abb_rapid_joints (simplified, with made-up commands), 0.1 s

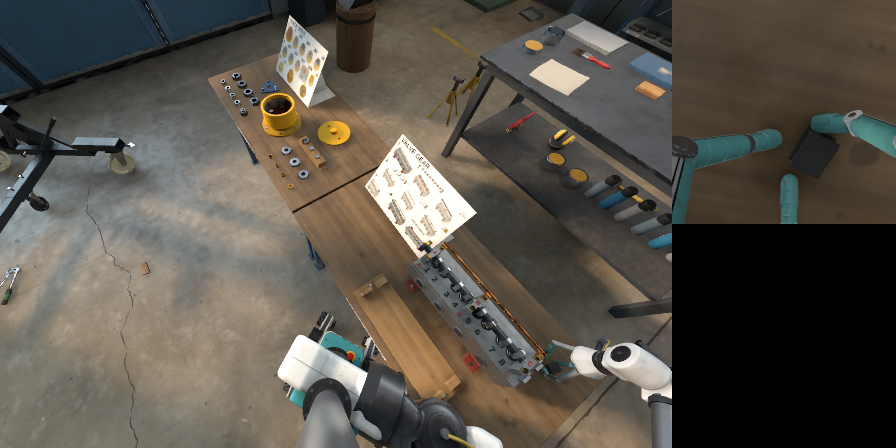R joints 81 93 -92 79 -87 75 -57, 394 -650 13, 0 0 -100, -73 -68 0, 39, tips 0 -9 200, 29 16 201, -28 22 199. Torso joints 312. Base. Camera 87 16 1016, 39 21 -89, 46 -89 -1
MoveAbsJ [80.7,93.1,-91.8,78.8,-86.9,75.4,-57.3], v10, fine, tool0;
g_MoveTo 38.9;
Set_thumb [0.0,-8.9,199.6];
Set_index [29.1,15.9,200.6];
Set_middle [-28.1,21.8,198.8];
Set_torso [311.6];
Set_base [0.0,0.0,0.0];

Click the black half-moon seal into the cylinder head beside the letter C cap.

MoveAbsJ [80.7,93.0,-91.9,78.7,-86.8,75.4,-57.4], v10, fine, tool0;
g_MoveTo 34.9;
Set_thumb [0.0,-8.2,200.1];
Set_index [22.7,12.4,200.6];
Set_middle [-28.7,22.0,198.9];
Set_base [0.0,-0.1,0.0];
